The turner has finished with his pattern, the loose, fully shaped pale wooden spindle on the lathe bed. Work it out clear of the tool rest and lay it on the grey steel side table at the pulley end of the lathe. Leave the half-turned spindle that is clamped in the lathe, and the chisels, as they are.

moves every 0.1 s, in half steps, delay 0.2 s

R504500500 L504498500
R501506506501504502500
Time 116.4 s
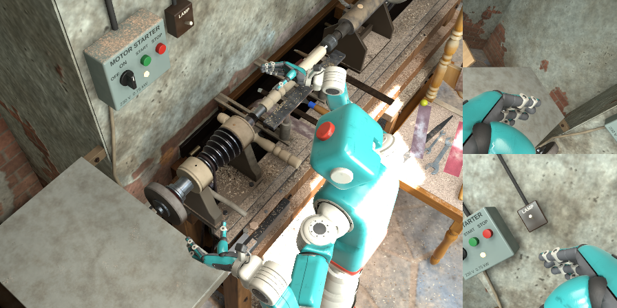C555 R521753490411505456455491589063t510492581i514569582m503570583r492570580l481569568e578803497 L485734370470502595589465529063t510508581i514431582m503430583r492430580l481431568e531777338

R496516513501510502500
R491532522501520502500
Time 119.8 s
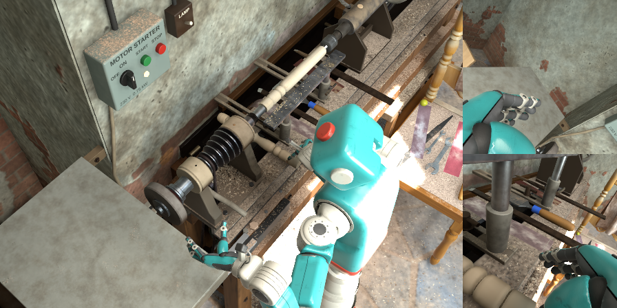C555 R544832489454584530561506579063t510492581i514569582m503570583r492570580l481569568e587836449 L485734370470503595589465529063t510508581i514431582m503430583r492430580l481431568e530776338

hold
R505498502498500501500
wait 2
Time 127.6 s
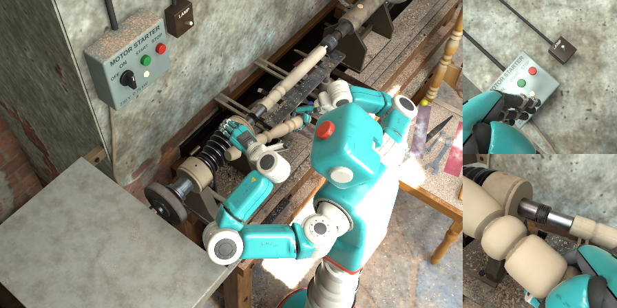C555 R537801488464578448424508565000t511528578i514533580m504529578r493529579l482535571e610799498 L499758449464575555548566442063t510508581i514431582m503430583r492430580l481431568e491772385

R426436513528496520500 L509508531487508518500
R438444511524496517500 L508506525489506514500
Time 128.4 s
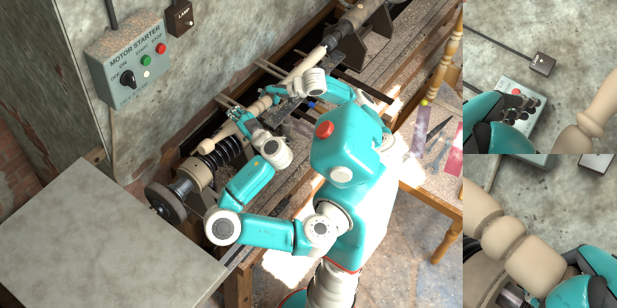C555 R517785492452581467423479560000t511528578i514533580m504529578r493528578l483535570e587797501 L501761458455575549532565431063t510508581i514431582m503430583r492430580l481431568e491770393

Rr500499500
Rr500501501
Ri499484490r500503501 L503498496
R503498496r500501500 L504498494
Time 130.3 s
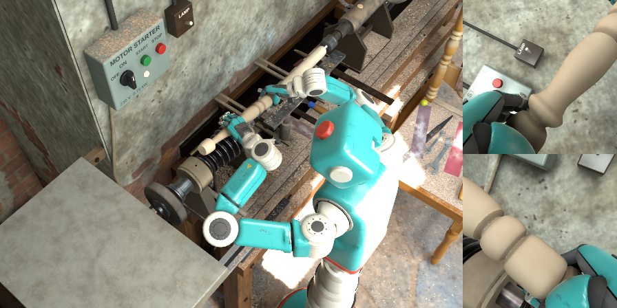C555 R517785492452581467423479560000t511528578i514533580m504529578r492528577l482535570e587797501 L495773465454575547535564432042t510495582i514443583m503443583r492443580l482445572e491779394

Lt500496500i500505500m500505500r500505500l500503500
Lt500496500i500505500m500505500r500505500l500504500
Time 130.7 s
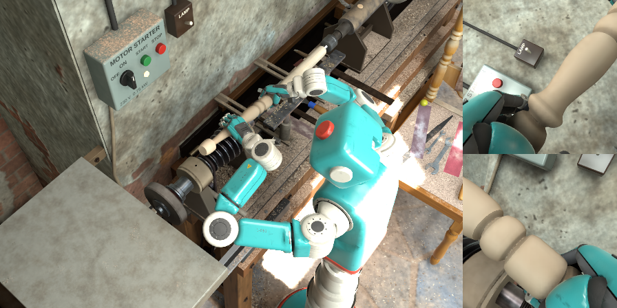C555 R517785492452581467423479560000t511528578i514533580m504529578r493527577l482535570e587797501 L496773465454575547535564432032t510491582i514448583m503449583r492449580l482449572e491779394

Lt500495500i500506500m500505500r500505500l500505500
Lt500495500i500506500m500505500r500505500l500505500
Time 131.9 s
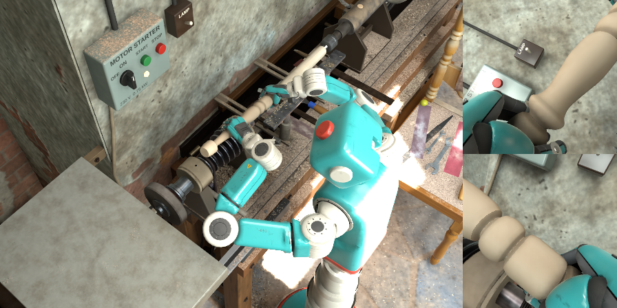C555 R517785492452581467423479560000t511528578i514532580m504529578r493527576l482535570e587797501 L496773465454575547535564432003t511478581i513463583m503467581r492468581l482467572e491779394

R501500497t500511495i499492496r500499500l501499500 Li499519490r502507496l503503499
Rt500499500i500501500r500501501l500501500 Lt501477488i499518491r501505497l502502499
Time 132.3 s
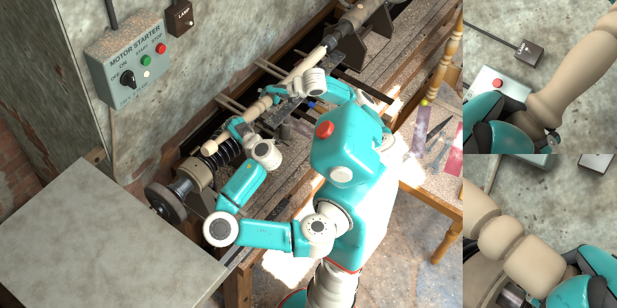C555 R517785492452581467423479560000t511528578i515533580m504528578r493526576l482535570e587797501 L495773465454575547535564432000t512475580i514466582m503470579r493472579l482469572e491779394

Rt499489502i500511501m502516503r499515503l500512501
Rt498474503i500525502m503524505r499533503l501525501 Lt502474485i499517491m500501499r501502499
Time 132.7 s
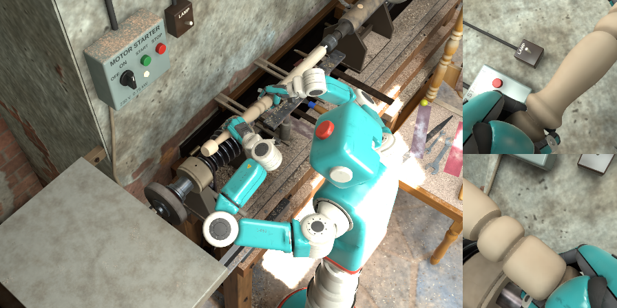C555 R517785492452581466423479561010t511519579i514541581m505538579r492536579l481543571e587797501 L495773465454575547535564432000t511475580i513466582m503470579r492471580l482469571e491779394

Rt500497500m498510500r501506500l501503499 Lt504470479i498520489m501503498
Ri500502500m499506500 Lt504468477i498520488
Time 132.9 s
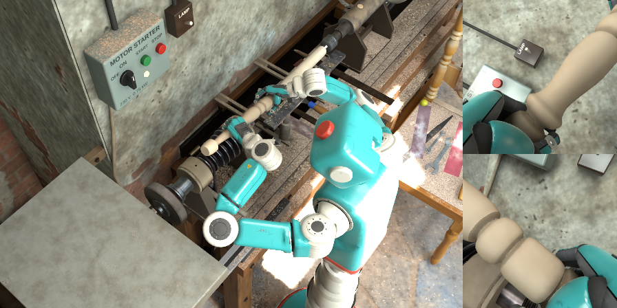C555 R517785492452581466423479561039t510504582i514555583m506550582r491555581l481559572e587797501 L496773465454575547535564432000t511475580i514466582m503471579r492471579l482469571e491779394

Ri500501500m498503500 Lt504469478m500503498r501502499
Ll501502499
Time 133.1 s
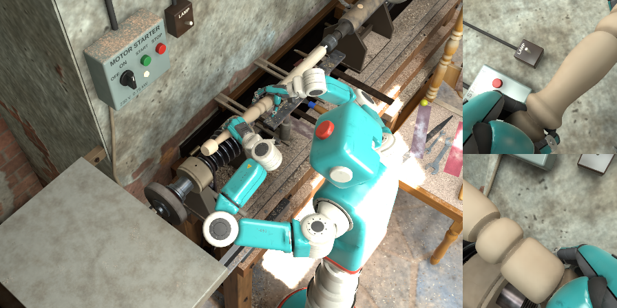C555 R517785492452581466423479561051t510499582i514560583m504559582r492560581l482562571e587797501 L496773465454575547534564432000t511474579i514466582m503472578r492472579l482469571e491779394

Li498519489
Lr501503498
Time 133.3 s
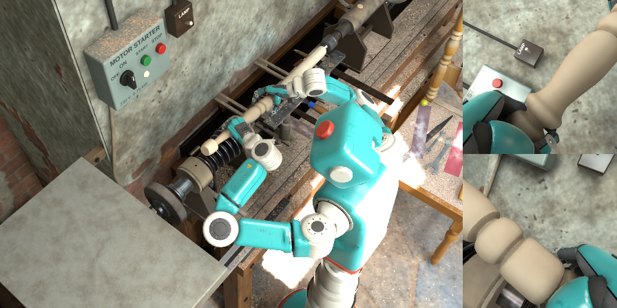C555 R517785492452581466423479561050t510500582i514560583m504560583r492561581l482562571e587797501 L496773465454575547534564432000t511474579i514467581m503472578r492472579l482469571e491779394

hold
hold
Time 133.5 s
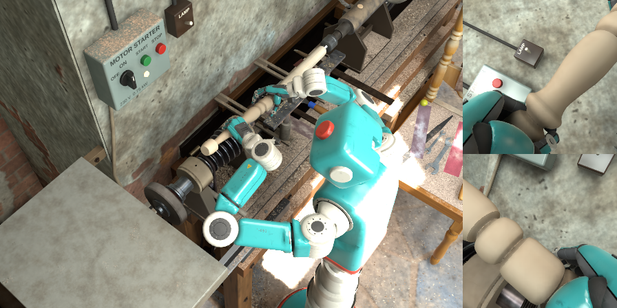C555 R517785492452581466423479561050t510501582i514560583m503561583r492561581l482562571e587797501 L495773465454575547534564432000t511474579i514467581m503472578r492472579l482470571e491779394

hold
R504498498 Lt503470479m500503498r500501500
R508496503 L497496490
R516490514 L485490474502498499500
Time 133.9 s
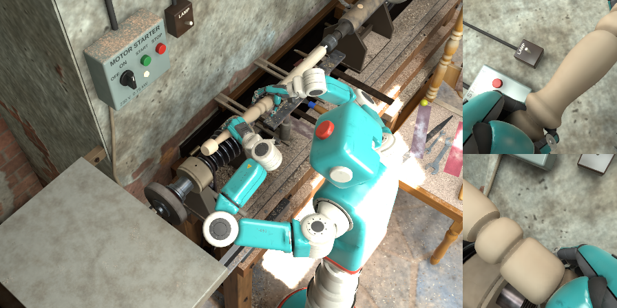C555 R517785492452581466423479561050t510501582i514560583m503561583r492561581l482562571e587797501 L496773465454575547534564432000t511474579i514467581m503472578r493473578l482470571e491779394

R530484528500502500500 L467486452504496498500t503470480i498519490r501503499l502501500e501500444
R540476540500504500500 L450486431504492498500e505500417
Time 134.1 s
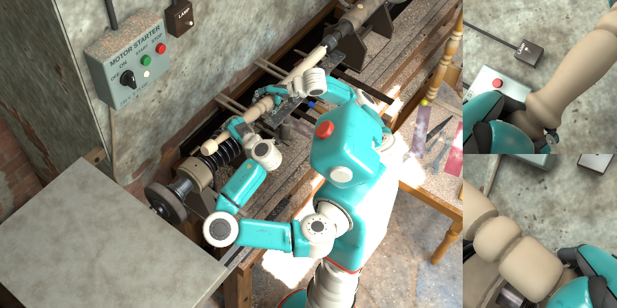C555 R518785493452581466423479560050t510501582i514560583m503561583r492561581l482562571e588796501 L495773464453575547535564432000t511474579i514467581m503472578r492472579l482470571e490779392

R549470549500508500500 L440488416505488497500e515502401
R552466554500514500500 L433492411510482497500
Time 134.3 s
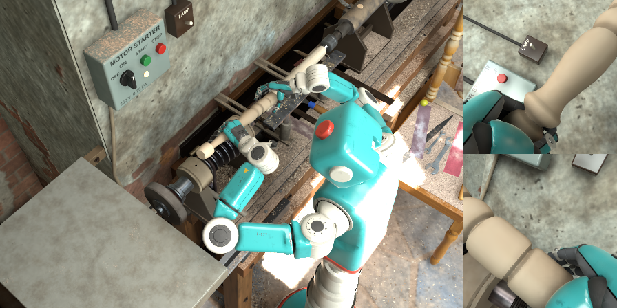C555 R520783495452581467423479561050t510501582i514560583m503561583r492561581l482562571e590796502 L492772460453575547536565433000t511473579i514467582m503472578r492472579l482470571e490779388

R549468552500516500500 L429498413513476495500
R541474546500514500500 L429506417514470493500t503471481i498519489m500501500l502502499
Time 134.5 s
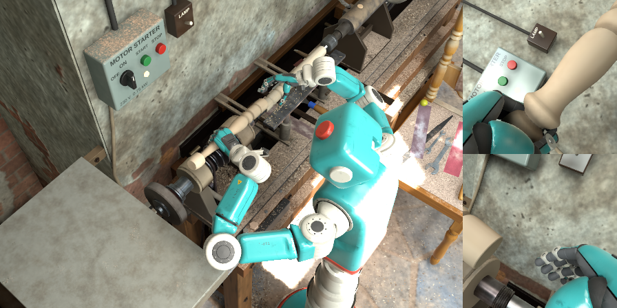C555 R526780502450581468426480564050t510501582i514560583m503561583r492561581l482562571e596793502 L484771449452574546540566436000t511474579i514467582m503473577r493473579l482470571e493779372

R534480537500510500500 L432510423516466492500
R524484526500508500500 L437514429517464494500
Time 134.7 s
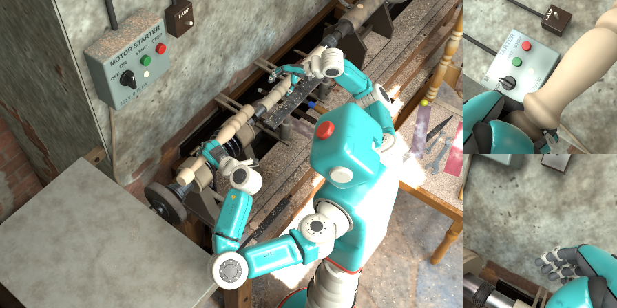C555 R531776507449581471430479568050t510501582i514560583m503561583r492561581l482562571e599791503 L476771441449573546547568444000t511474579i514467582m503473577r493473579l482470571e497780364

R516490514 L442516433517464494500
L444518439517464494500
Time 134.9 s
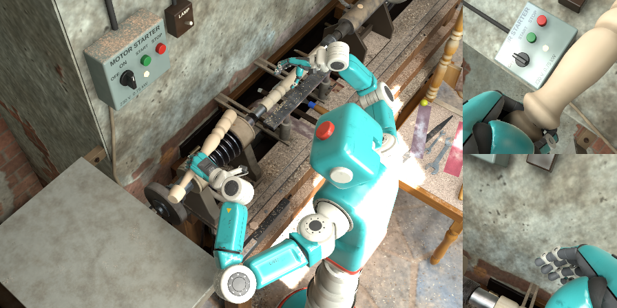C555 R534775511448581473432480570050t510501582i514560583m503561583r492561581l482562571e600790503 L469772433445572543555570454000t511474579i514468582m503473578r493473579l482470571e501780358

L445520440514464493500
L444520439513464491500
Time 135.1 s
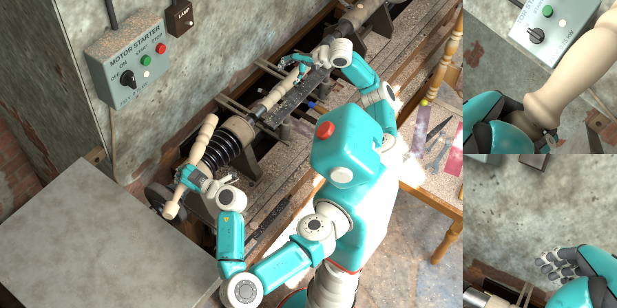C555 R535774512447581473433480571050t510501582i514560583m503561583r492561581l482562571e600790503 L462774426441570540562571466000t511474579i514468582m503473578r493473579l482470571e504780355

L443520437513464491500
L441522436511464490500
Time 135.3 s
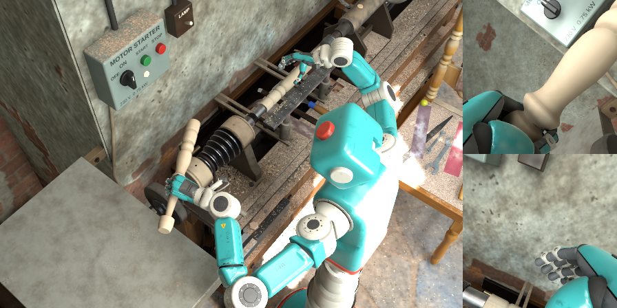C555 R535774512447581473433480571050t510501582i514560583m503561583r492561581l482562571e600790503 L458775421439570537566571475000t511474579i514468582m503473578r493473579l483470571e505780354

L439524432507464487500
L436526431504464487500t503472482m500501499l503502499
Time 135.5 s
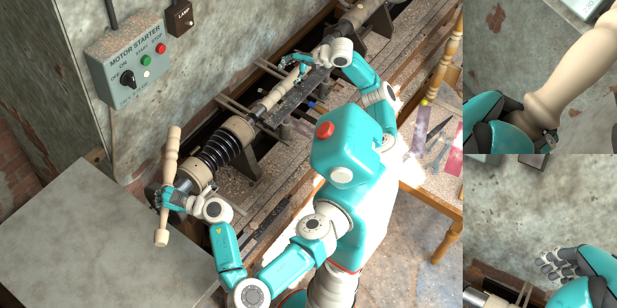C555 R535774512448581473433480571050t510501582i514560583m503561583r492561581l482562571e600790503 L452778415437570533571569487000t511474579i514468582m503473578r493473579l483470571e506779352

L436528431501466484500
L436530431497466481500
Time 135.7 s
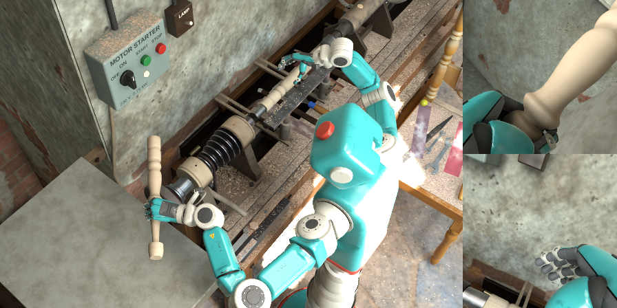C555 R535774512448581473433480571050t510501582i514560583m503561583r492561581l482562571e600790503 L443781406436573525576565501000t511474579i514468582m503473578r493473579l483470571e506780352

L436532431496468479500
L437538433494468479500
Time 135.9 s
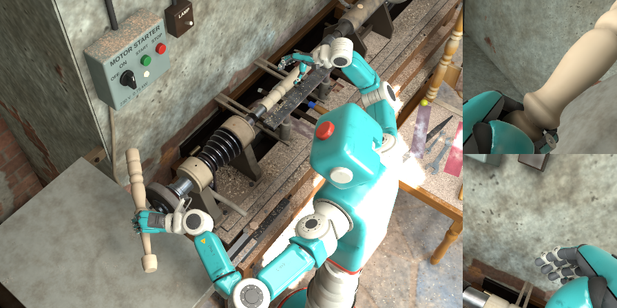C555 R535774512448581473433480571050t510501582i514560583m503561583r492561581l482562571e600790503 L436785399438577517579561510000t511474579i514468582m503473578r493474579l483471571e505781353

R504498500 L445544440492472479500l501501499
L456550453494478483500
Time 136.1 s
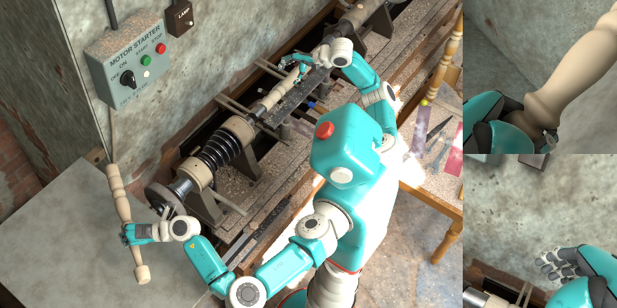C555 R535774512448581473433480571050t510501582i514560583m503561583r492561581l482562571e600790503 L429788391443582509581555519000t511474579i514468582m503473578r493474579l484471571e502782356

L470546468496486488500
L487538482497492495500e488508517
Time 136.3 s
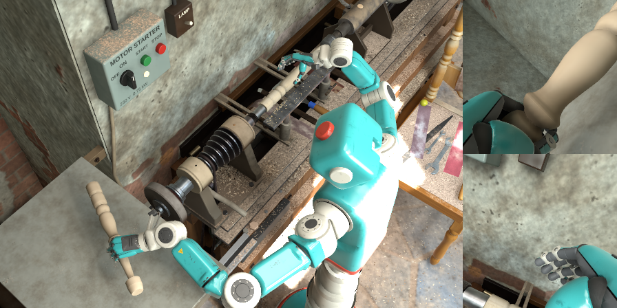C555 R535774512448581473433480571050t510501582i514560583m503561583r492561581l482562571e600790503 L423794385449586501583549526000t511474579i514468582m503473578r493474578l483471570e500784359

L496526493e494504510
Ll500501500e495502507
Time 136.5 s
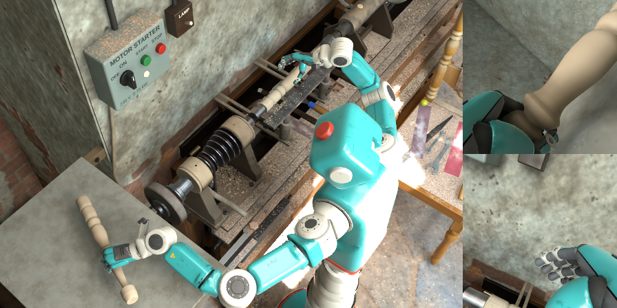C555 R535774512448581473433480571050t510501582i514560583m503561583r492561581l482562571e601790503 L420799382452588498584547529000t511474579i514468582m503473578r493474578l483471570e499785361

L504500500500500500500
hold
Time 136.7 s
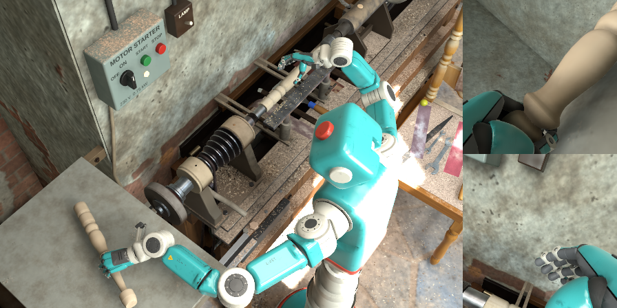C555 R535774512448581473433480571050t510501582i514560583m503561583r492561581l482562571e601790503 L420801381452588497584547529000t511474579i514468582m503473578r493474578l483471570e499785361

hold
hold
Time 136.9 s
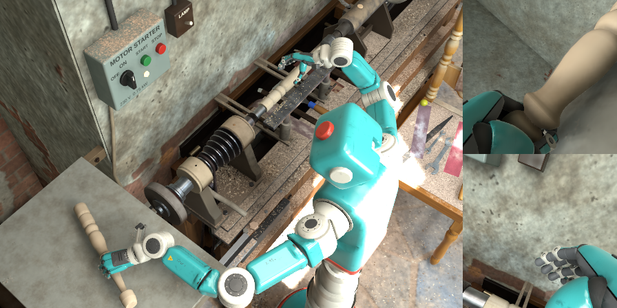C555 R535774512448581473433480571050t510501582i514560583m503561583r492561581l482562571e601790503 L420801381452588497584546529000t511474579i514468582m503473578r493474578l483471571e499785361

hold
L505498502
R504500503 L506498504
L505496502
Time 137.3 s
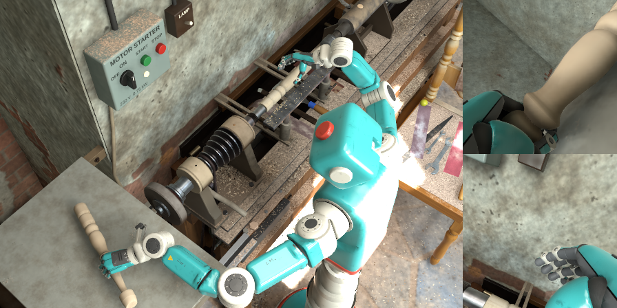C555 R535774512448581473433480571050t510501582i514560583m503561583r492561581l482562571e601790503 L420801382452588497584546529000t511474579i514468582m503473578r493474578l483471571e499785361

R504500500
hold
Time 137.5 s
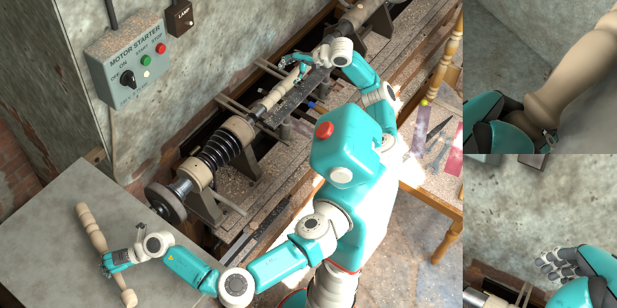C555 R535774513448581473433480571050t510501582i514560583m503561583r492561581l482562571e601790503 L420801382452588497584546529000t511474579i514468582m503473578r493474578l483471571e499785361

hold
Lt502478488i499513493l500501500
Lt500492497i500505498r500501500
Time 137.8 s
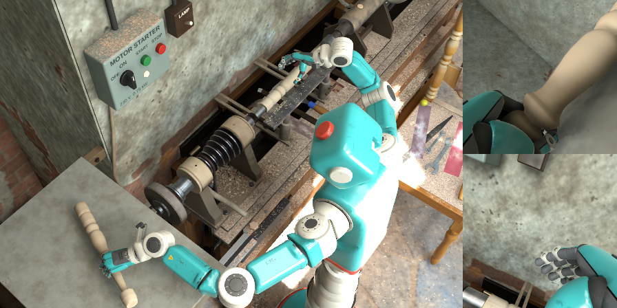C555 R535774513448581473433480571050t510501582i514560583m503561583r492561581l482562571e601790503 L420801382452588497584546529000t511474579i514468582m503473578r493474578l483471571e499785361

Lt500501500i500499500m500499500r500499500l500499500
Lt500503500i500497500m500496500r500497500l501499499
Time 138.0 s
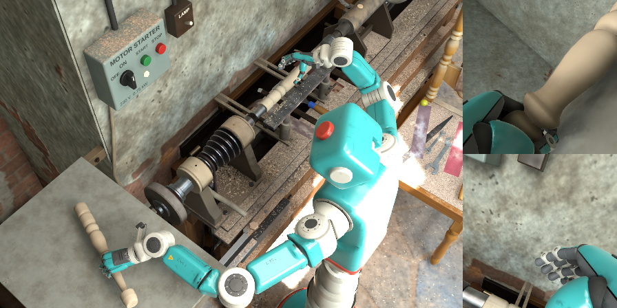C555 R535774513448581473433480571050t510501582i514560583m503561583r492561581l482562571e601790503 L420801382452588497584546529000t511474579i514467582m503473578r493474579l483471571e499785361

Lt500503500i500495500m500494501r499495500l499496500
Lt499517502i500478500m500478504r499473502l499475501
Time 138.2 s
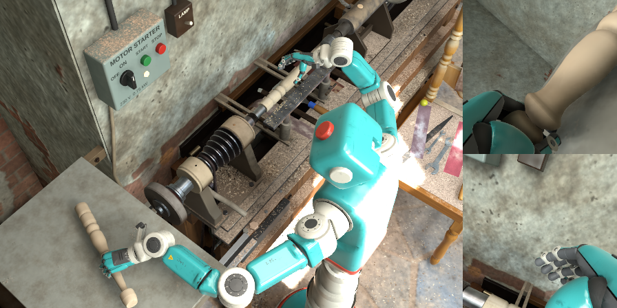C555 R535774513448581473433480571050t510501582i514560583m503561583r492561581l482562571e601790503 L420801382452588497584546529000t511477580i514467582m503473577r492473579l483470571e499785361

Lt499527502i500472500m500474505r499470502l499471501
Lt499528499i499470497r500478501l500479501
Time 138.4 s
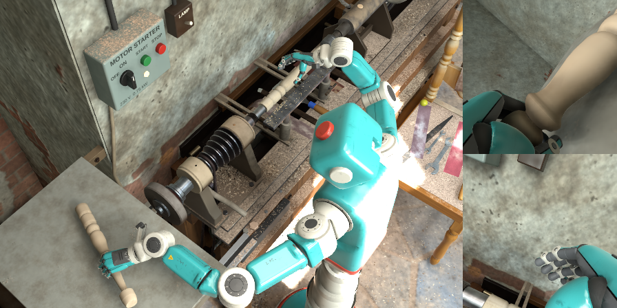C555 R535774513448581473433480571050t510501582i514560583m503561583r492561581l482562571e601790503 L420801382452588497584547529003t511479580i514463582m503468578r492469579l482468571e499785361

Lt499525497i500489499m499485501r501489499l501489499
L503506501t499523495i500501500m499493500r501495499l501496499
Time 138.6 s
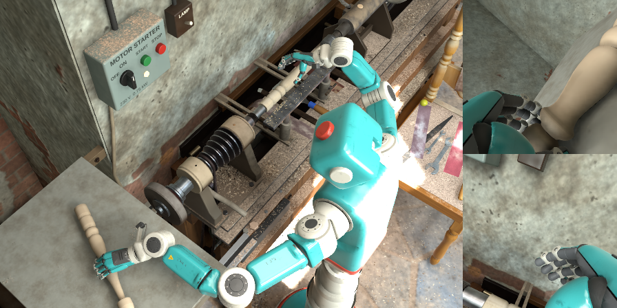C555 R535774513447581473433480571050t510501582i514560583m503561583r492561581l482562571e601790503 L420800382452588497583547529038t511491583i514439582m503447582r491445581l481443572e499785361

Lt500522495i500506502
Lt499522494
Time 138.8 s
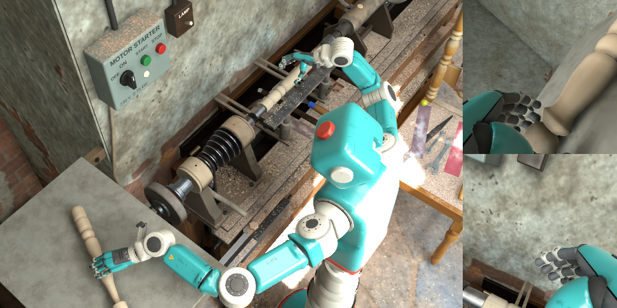C555 R535774513447581473433480571050t510501582i514560583m503561583r492561581l482562571e601790503 L421800382452588497583547529047t511495583i514436581m503440583r492441580l481440572e499785361

Lt499522494
L499510498t499522493
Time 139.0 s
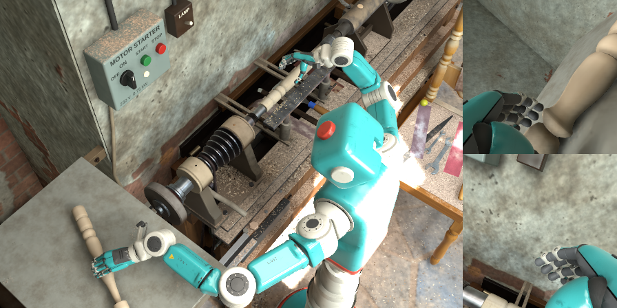C555 R535774513447581473433480571050t510501582i514560583m503561583r492561581l482562571e600790503 L421800382452588497584547529047t510497583i514439583m502440583r492440580l482440572e499785361

Lt499522493
L499510498
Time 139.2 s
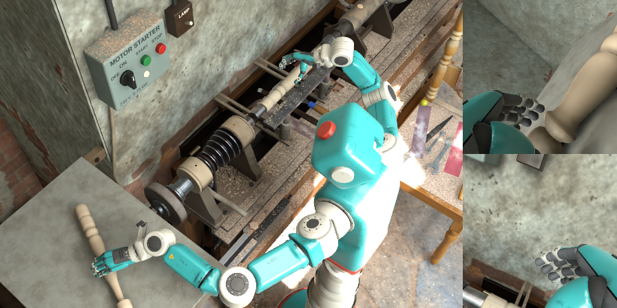C555 R535774513447581473433480571050t510501582i514560583m503561583r492561581l482562571e600790503 L421800382452588497584546529048t510498583i514440583m502440583r492440580l482440572e499785361

L499510498t501520493
L501508497t501517494
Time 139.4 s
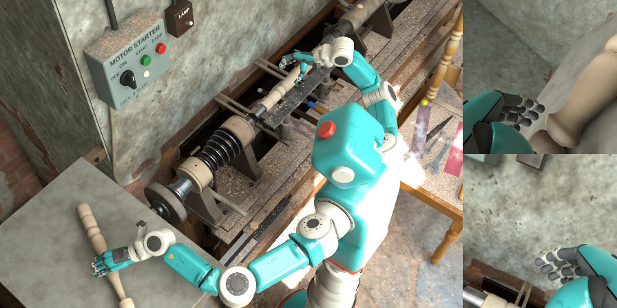C555 R535774513447581473433480571050t510501582i514560583m503561583r492561581l482562571e600790503 L421799382452588497584546529051t509501583i514440583m502440583r492440580l482440572e499785361

L500508496t502514495
L500506496t501511495
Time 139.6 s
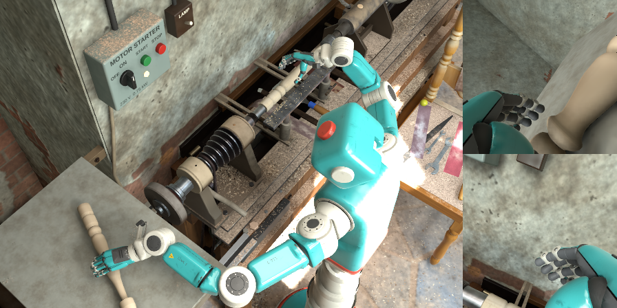C555 R535774513447581473433480571050t510501582i514560583m503561583r492561581l482562571e600790503 L421799382453588497584546529054t509504582i514440583m502440583r492440580l482440572e499784361

L501502497t501507497
L504488498t501504497
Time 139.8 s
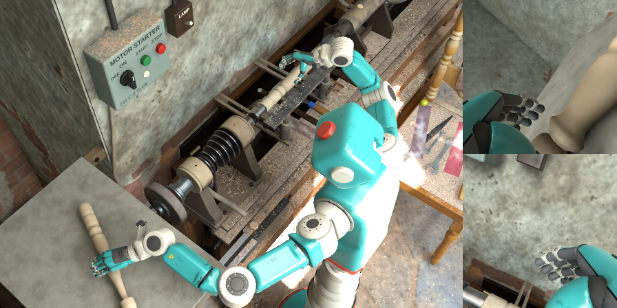C555 R535774513447581473433480571050t510501582i514560583m503561583r492561581l482562571e600790503 L421799382453588497584546529057t510507581i514440583m502440583r492440580l482440572e499784361

L511468499t501501499
L527448500499500507500t500493502
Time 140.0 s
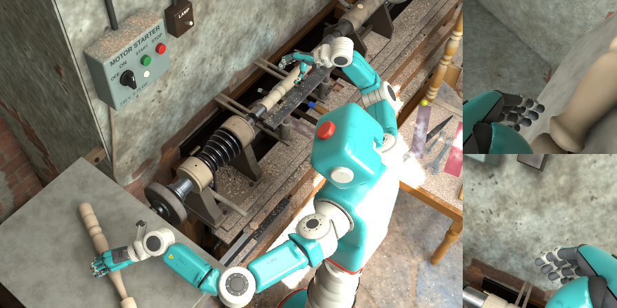C555 R535774513448581473433480571050t510501582i514560583m503561583r492561581l482562571e600790503 L421799382453588497584546529060t510510580i514440583m502440583r492440580l482440572e499784361

L543436501501500511500t500489503
L559438502499500516500t500490503
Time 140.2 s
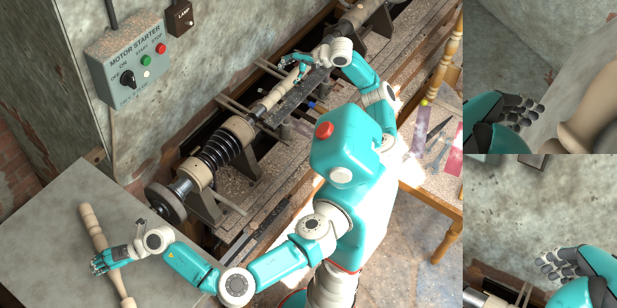C555 R535774513448581473433480571050t510501582i514560583m503561583r492561581l482562571e601790503 L422794382451587497583547529059t511509579i514440583m502440583r492440580l482440572e500783360

L572444504497500521500t499493501
L570454505498500523500
